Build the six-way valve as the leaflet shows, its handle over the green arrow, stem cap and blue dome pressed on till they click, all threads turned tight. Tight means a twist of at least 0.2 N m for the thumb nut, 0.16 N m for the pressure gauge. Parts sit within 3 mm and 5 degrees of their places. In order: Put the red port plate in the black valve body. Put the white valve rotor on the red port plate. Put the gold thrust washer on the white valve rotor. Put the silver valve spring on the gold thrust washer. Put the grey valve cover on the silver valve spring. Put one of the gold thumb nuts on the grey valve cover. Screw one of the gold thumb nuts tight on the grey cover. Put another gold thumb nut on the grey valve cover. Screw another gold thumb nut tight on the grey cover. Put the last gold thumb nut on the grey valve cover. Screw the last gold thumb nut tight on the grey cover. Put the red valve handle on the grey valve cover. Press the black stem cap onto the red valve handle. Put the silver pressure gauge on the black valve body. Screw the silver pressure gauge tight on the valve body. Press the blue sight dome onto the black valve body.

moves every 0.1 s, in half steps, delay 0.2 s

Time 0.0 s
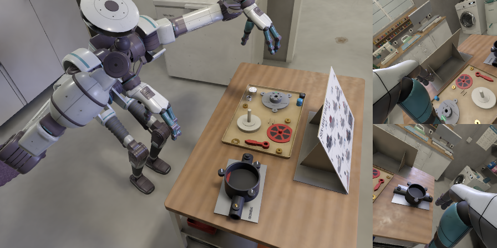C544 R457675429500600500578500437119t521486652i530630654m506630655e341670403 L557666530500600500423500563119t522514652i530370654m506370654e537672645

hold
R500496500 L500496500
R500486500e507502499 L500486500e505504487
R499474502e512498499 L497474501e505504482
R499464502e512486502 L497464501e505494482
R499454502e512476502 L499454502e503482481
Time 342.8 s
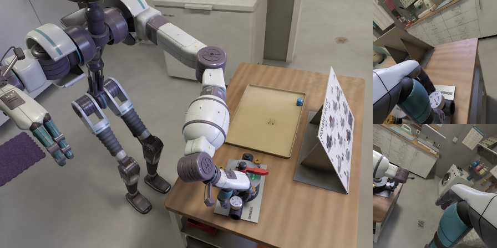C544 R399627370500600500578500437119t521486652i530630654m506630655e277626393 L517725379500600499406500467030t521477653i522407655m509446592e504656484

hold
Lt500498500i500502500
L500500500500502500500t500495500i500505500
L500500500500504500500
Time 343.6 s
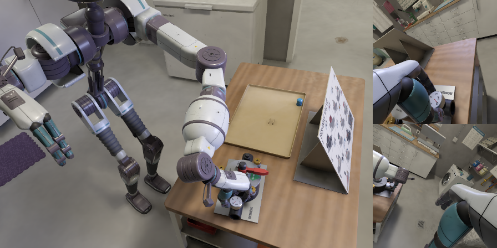C544 R399627370500600500578500437119t521486652i530630654m506630655e277626393 L517725379501600501405501470024t522473653i522411655m509446592e504656484

L500500500499560502500t501488498i502513498e552482552
L500500500499586502500i502512498m500500496
L501500503499600502500t501489498i502514497m500500496e575476586
L499500502498602504500t501488498m500500496
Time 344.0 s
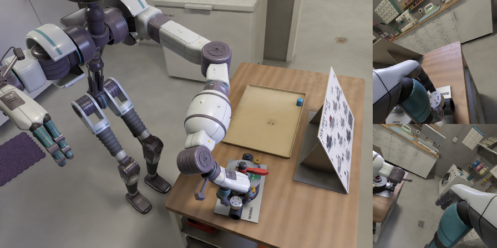C544 R399627370500600500578500437119t521486652i530630654m506630655e277626393 L517725379501600501400501500022t521471653i522412655m509446589e510654489

L499500502498602504500m500500496e559484585
L497500501498600504500m500500496
L497500501496592503500e538486565
L499500502495586504500m500500496e530478547
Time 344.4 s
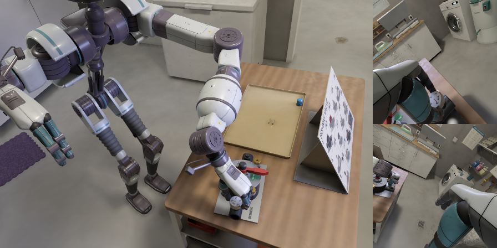C544 R399627370500600500578500437119t521486652i530630654m506630655e277627393 L517725379502600501425500566022t522471653i522412655m509446584e523650506

L499498502498576504500
L498498499498568504500
L498498499498562504500m500499499
L498498499498560504500
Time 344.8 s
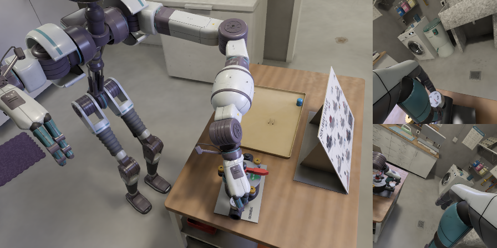C544 R399627370500600500578500437119t521486652i530630654m506630655e277626393 L517725379502600500474500596021t521470653i522412655m509446580e528646515

L498498499501558503500
L498498499501560503500e489530487
L498498499499560502500e482544482
L498496499499566502500e470570471
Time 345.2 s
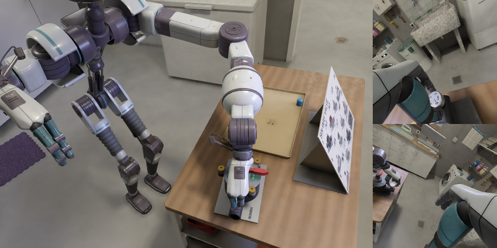C544 R399627370500600500578500437119t521486652i530630654m506630655e277626393 L517725379501600500516500599022t521471653i522412655m509445579e529650516

L497496501500572500500e457572453
L497498501500578500500
L498498499501586498500
L498498499503584499500
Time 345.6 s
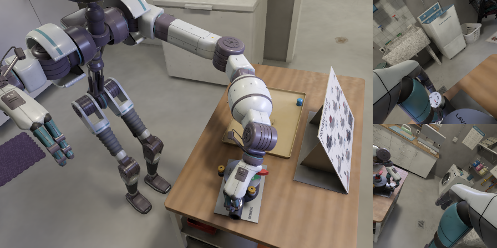C544 R399627370500600500578500437119t521486652i530630654m506630655e277627393 L517725379500600499560501580022t521471653i522413654m509445579e523662511

L497496501503556499500
hold
L499496502503504499500i502511498
hold
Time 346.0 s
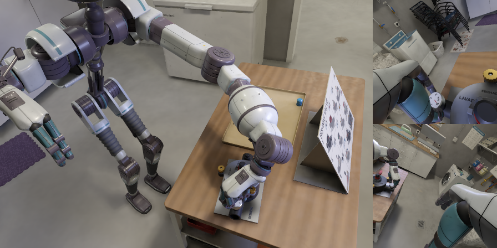C544 R399627370500600500578500437119t521486652i530630654m506630655e277626393 L517725379499600499590501544023t521472653i522414654m509445579e511662493

hold
L499498502501498498500t502490498i501509498
L499498502501496498500t501497500i500503500
L499494502501488498500t500501500i500499500
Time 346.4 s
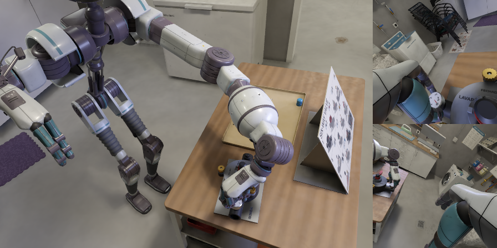C544 R399627370500600500578500437119t521486652i530630654m506630655e277626393 L517725379499600499590501544023t521472653i523414655m509445579e510662492

L500492500500476500500e528498533
L502496501500450500500t501500500i500499500e552496565
L503498504502428501500t501500500i500498500
L502500505500420500500t501502500i500497500
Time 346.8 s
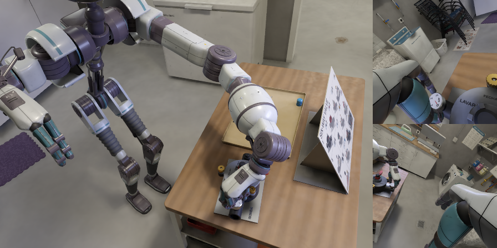C544 R399627370500600500578500437119t521486652i530630654m506630655e277626393 L517724379500600499584501554026t520475653i523412655m509445579e513662495

L501500503498424499500i499496500e549486575
L499500502497428501500
L500500500497432501500m500501505
L500502500498434499500m500502509e524452531
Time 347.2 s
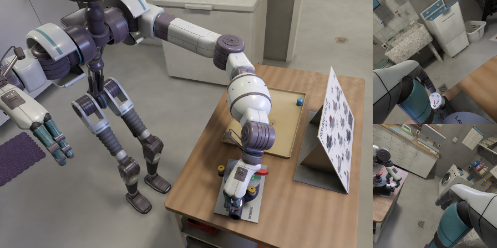C544 R399627371500600500578500437119t521486652i530630654m506630655e277626393 L517724379500600501544499590030t521477653i522409655m509445579e524660511

L502500501498436499500m500501509e518442516
L502500501498438499500m500500507
L499502502500438500500m500499505
L499502502501434498500
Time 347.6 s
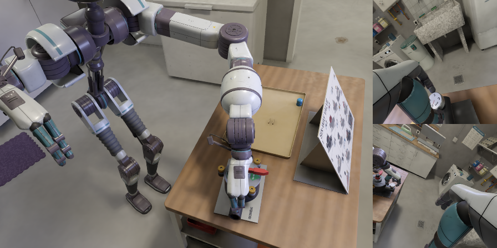C544 R399627370500600500578500437119t521486652i530630654m506630655e277626393 L517724379500600500500500600030t521477653i522408655m509446588e529651517

L503498499499430497500m500500502e492492480
L501500498499424497500
L501500498501412498500m500500501
L501500498502400496500e459508431
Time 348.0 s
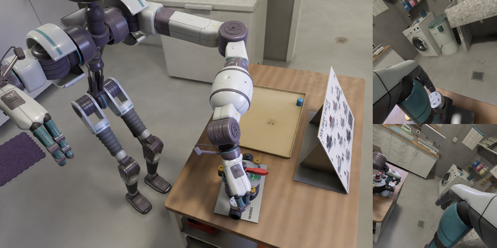C544 R399627370500600500578500437119t521486652i530630654m506630655e277626393 L517724379499600500454500589030t521477653i522408655m509446592e528648515

L501498498502392496500
L499498497503388495500e433510404
L499502497505388496500
L499500497505396496500e418518406
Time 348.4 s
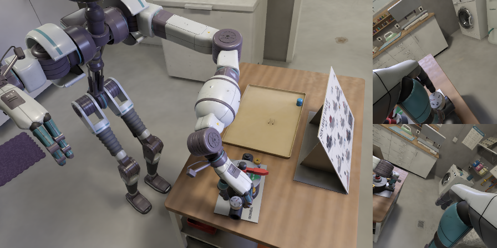C544 R399627370500600500578500437119t521486652i530630654m506630655e277626393 L517724379498600499407499538030t521477653i522408655m509446592e522651504

L500502500505424496500
L500504500503454495500
L502504501502480496500
hold
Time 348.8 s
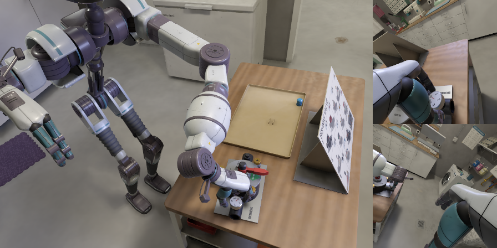C544 R399627370500600500578500437119t521486652i530630654m506630655e277627393 L517725379499600500403499476030t521477653i522408655m509446593e508655487

hold
hold
Lt500497500i500503500
L500500500500504500500t500494500i501505500
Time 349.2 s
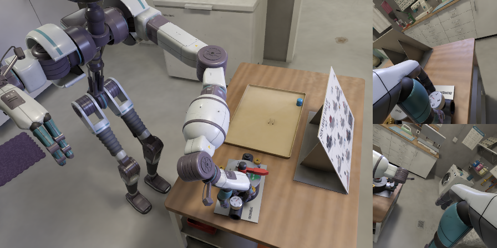C544 R399627370500600500578500437119t521486652i530630654m506630655e277627393 L517725379500600500404500471030t521477653i522408655m509446593e505656484

L500500500500506500500i501505500
L502498501500508500500t500495500i500501500
L500498500500516500500t500499500i500502500
L500500500500530500500t500495499i500507499m500500499
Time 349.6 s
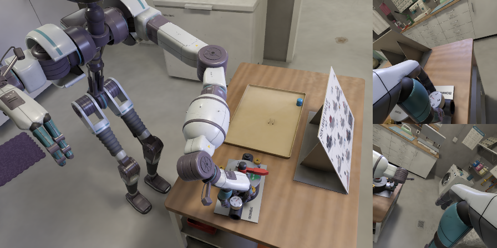C544 R399627370500600500578500437119t521486652i530630654m506630655e277627393 L517725379500600500404500474024t521473654i522410655m509446593e506656485

L500500500500562500500t500490498i501511498m500500496e550480551
L501500503499592502500t501488497i502514497
L501500503499610502500m500500496e577474594
L501500503498614504500t501487497i502514497m500500496
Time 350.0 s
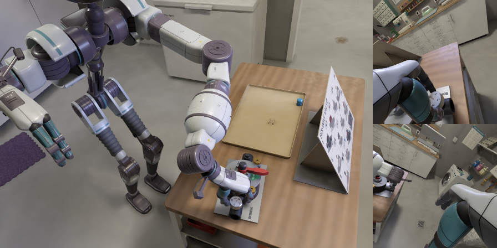C544 R399627370500600500578500437119t521486652i530630654m506630655e277627393 L517725379501600501400501505022t521471653i522412655m509446590e511654490

L499500502498612504500m500500496e559484590
L499500502498606504500m500500496e547478574
L499498502496592503500m500500496e534474556
L499498502497578505500
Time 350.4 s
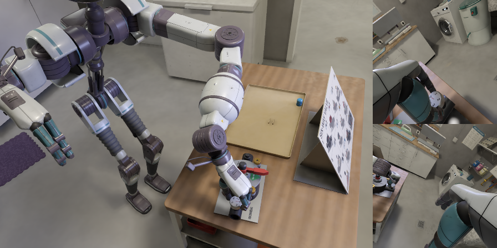C544 R399627370500600500578500437119t521486652i530630654m506630655e277626393 L517725379501600501427500568022t522471653i522412655m509446586e524649508

L499498502498568504500t500488498m500500496
L499498502498564504500e508504515
L500498500498562504500
L498498499500560504500m500498498
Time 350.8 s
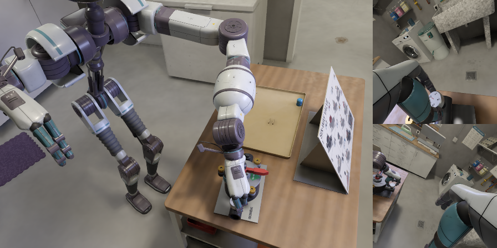C544 R399627370500600500578500437119t521486652i530630654m506630655e277626393 L517725379502600500476500597021t522470653i522412655m509446581e529646516

L498498499501558503500
L498498499499560502500
L498496499499564502500e475560471
L498496499500568500500e462570460
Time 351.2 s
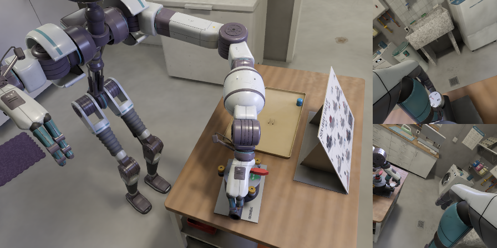C544 R399627370500600500578500437119t521486652i530630654m506630655e277626393 L517725379501600500524500597023t521471653i522412655m509444578e528651516

L500498500500572500500
L500498500500580500500
L501496498503586499500
L498496499503568499500
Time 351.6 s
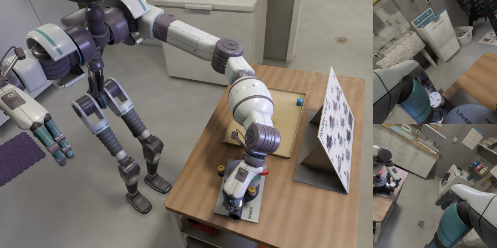C544 R399627370500600500578500437119t521486652i530630654m506630655e277627393 L517725379500600499562501579023t521471653i522412655m509444578e522663509

L498496499503534499500
hold
hold
Li502512498
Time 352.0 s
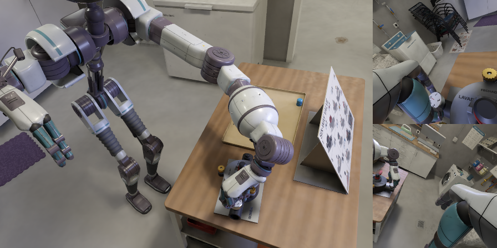C544 R399627370500600500578500437119t521486652i530630654m506630655e277627393 L517725379499600499590502544023t521472653i522413655m509444578e511662493

Lt501494499i501506499
L500496500500496500500t501500500i500501500
L499494502500488500500t500501500i500499500
L499494502500476500500
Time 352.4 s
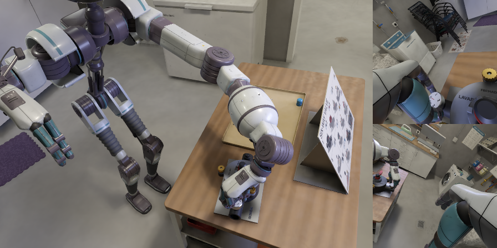C544 R399627370500600500578500437119t521486652i530630654m506630655e277627393 L517725379499600500590501544024t521472653i522413655m509444578e510661492

L500496500500450500500t500501500i500499500
L500500500500426500500i499498500e560508588
L501500503498418499500t500504500i499496500
L498500504497424501500
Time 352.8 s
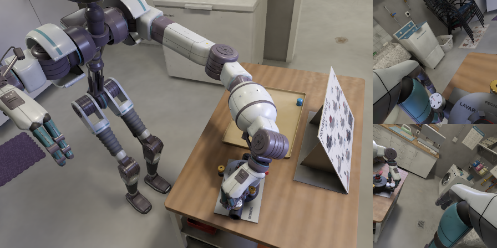C544 R399627370500600500578500437119t521486652i530630654m506630655e277626393 L517724379500600500580500560027t521474654i522411655m509444578e515663499

L498500504497430501500m500501504e538482561
L498500499497432501500t501500500m500501507
L500500500497434501500m500500507e525454529
L499504502497436501500m500501506
